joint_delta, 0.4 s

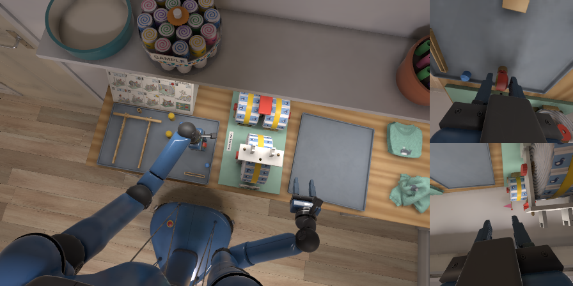R joints 59 -8 134 47 -86 132, 411 -449 303, 87 -2 -50, -2 100 -8, 46. L joints -22 23 67 14 -85 112, 539 -27 51, 0 -25 -97, 100 0 0, 38. Torso joints 837. Base. Camera 278 -134 1312, 22 4 -98, 18 -98 0

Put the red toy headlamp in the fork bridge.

L500500500500501501462 B500500500
